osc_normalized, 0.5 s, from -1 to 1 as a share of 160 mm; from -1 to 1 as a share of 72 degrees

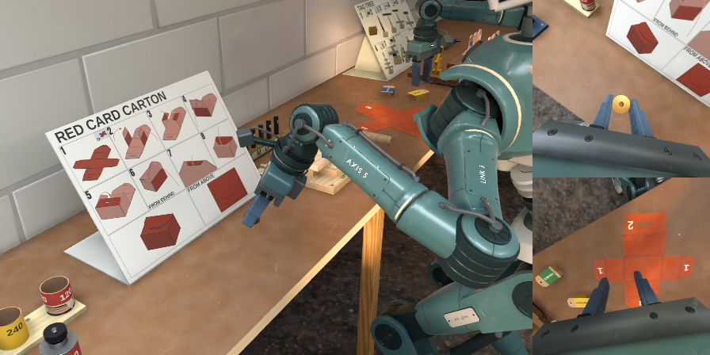R 409 -331 122, 0 -1 -100, 10 99 -1, 44. L 277 547 126, 45 27 -85, 50 -87 -1, 29. Base. Camera -284 1104 613, 61 -64 -47, -74 -67 -4

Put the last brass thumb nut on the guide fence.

[0.000, 0.000, 0.000, 0.000, 0.000, 0.000, 0.21, 0.000, 0.000, 0.000, 0.000, 0.000, 0.000, 0.55, -0.162, -0.501, 0.104]
